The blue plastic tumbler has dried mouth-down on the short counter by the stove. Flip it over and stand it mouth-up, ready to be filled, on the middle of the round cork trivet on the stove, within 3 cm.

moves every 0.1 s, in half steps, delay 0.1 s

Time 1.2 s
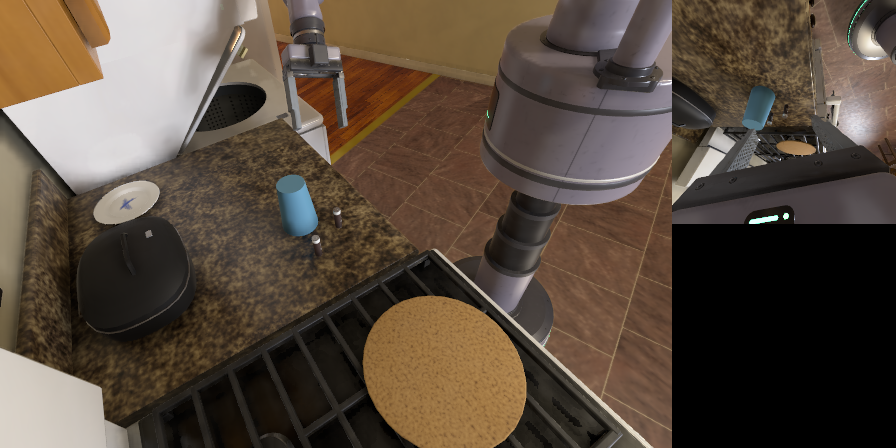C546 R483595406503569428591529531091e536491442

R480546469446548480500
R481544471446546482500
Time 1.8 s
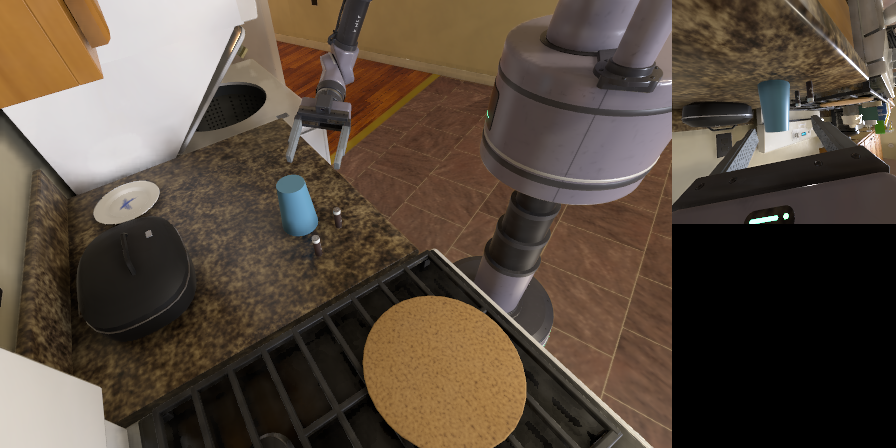C546 R477608397473525407596509474091e530520450

R491522489474524491500
R495514493484516494500
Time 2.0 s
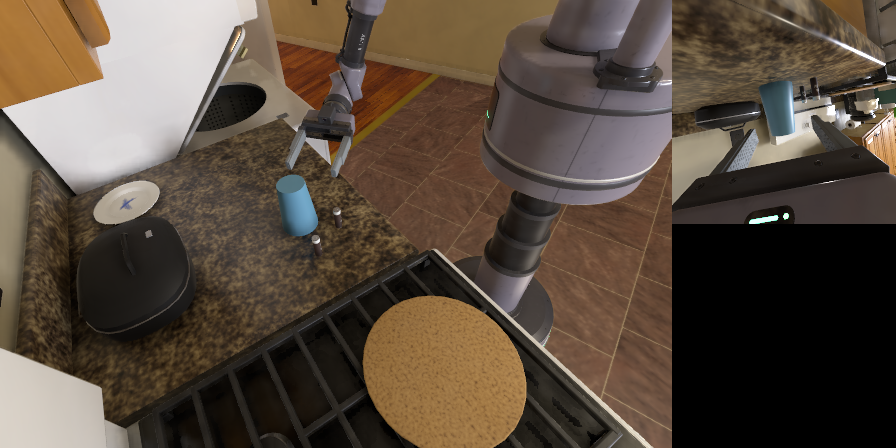C546 R476610396465517408594503465091e530526450

R497508497492508497500
R499504498496504500500
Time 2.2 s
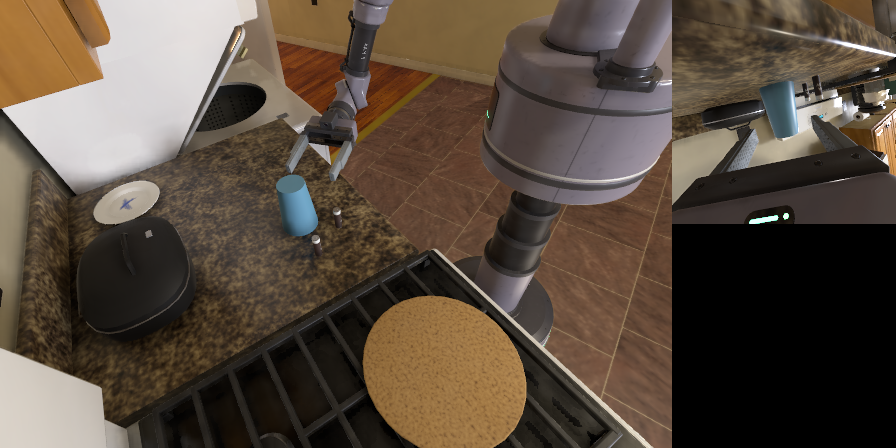C546 R475611396462515408593500462091e530528449

hold
R500500500500500500500
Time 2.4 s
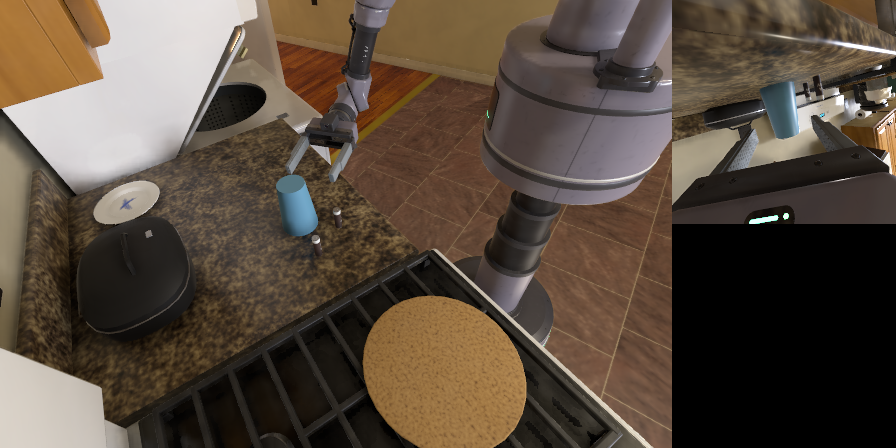C546 R475612396462514409592500461091e530528449

hold
hold
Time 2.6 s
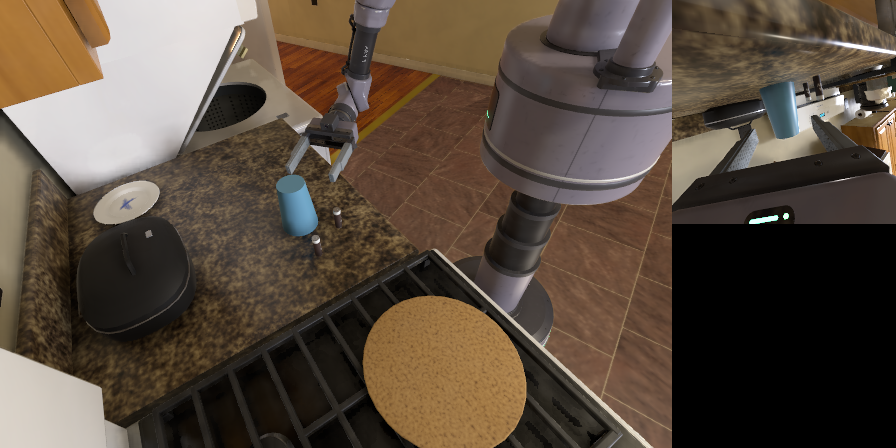C546 R475612396462514409592500461091e530528449

R497502493498500501500
R495506483496500502500
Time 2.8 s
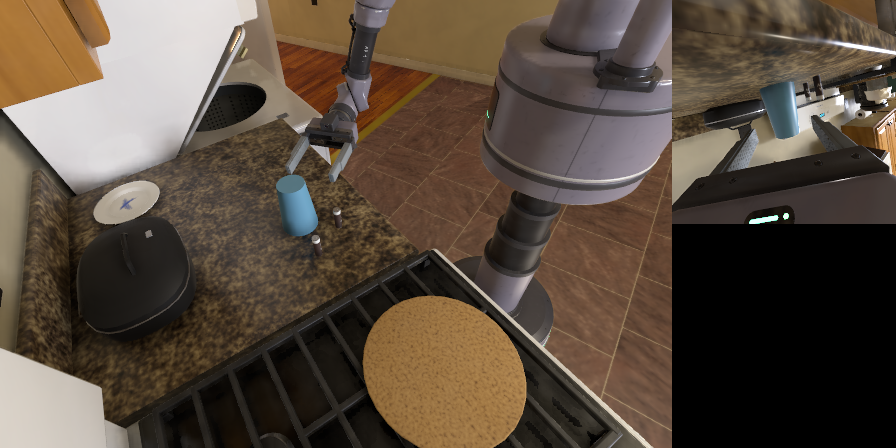C546 R475612395462513409592500462091e530529449

R488510468493500503500
R481516456491500504500
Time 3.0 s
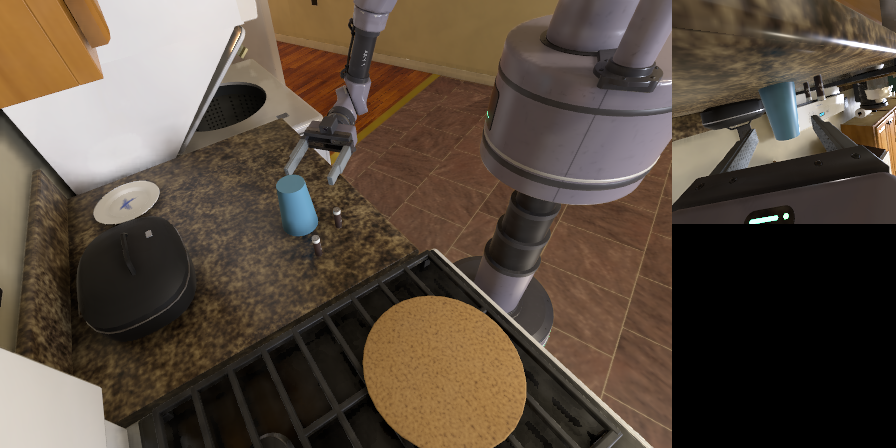C546 R474613392462511408592500462091e529532447

R478518449489500505500
R478518444489500505500
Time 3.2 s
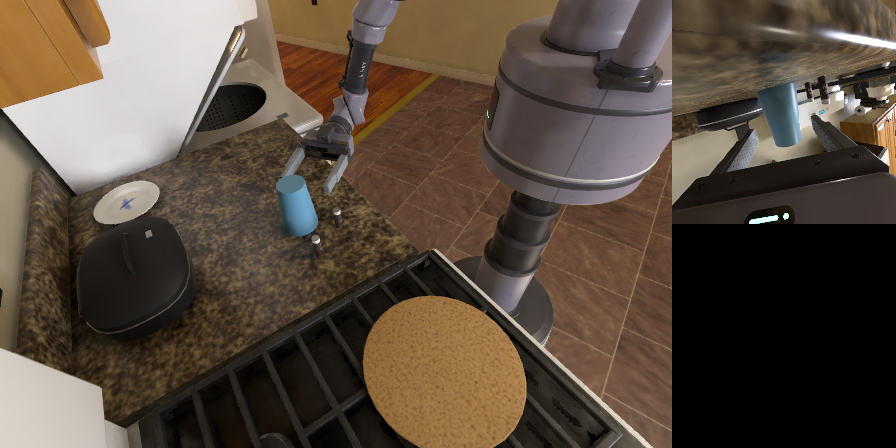C546 R471615386462506408593500462091e529538442

R480516448489502505500
R481512456493502503500
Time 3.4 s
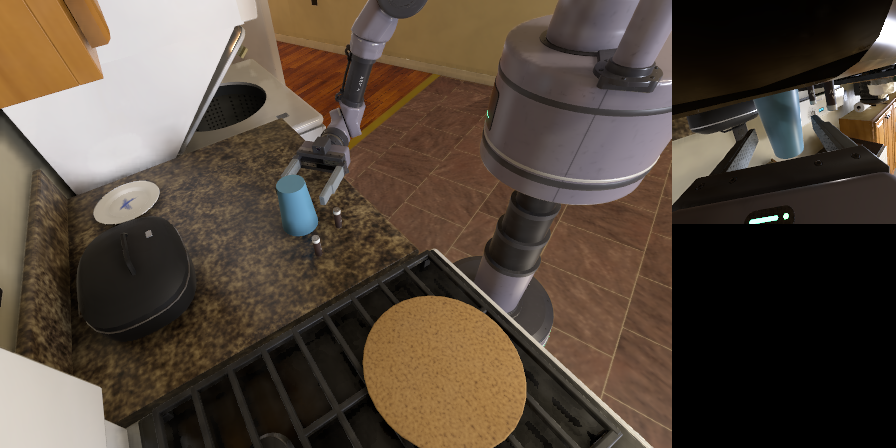C546 R469616380462502407593500462091e529543438

R486506469496502502500
R491502480
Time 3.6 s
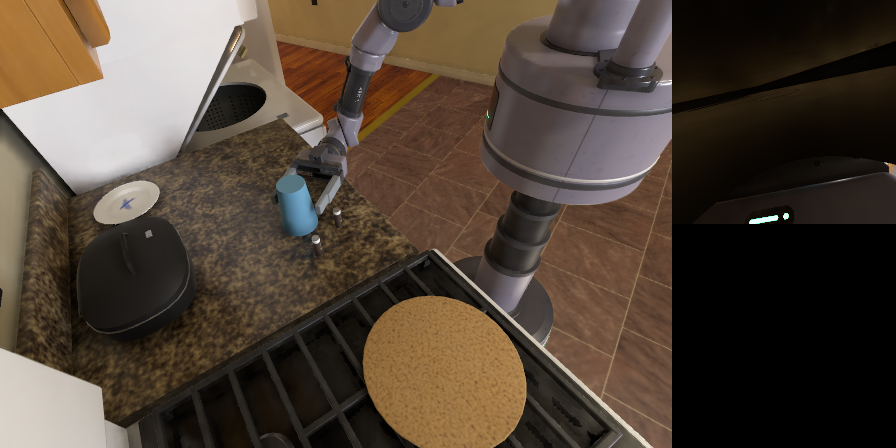C546 R468617377462500407593500462091e529546435

R495500489
hold
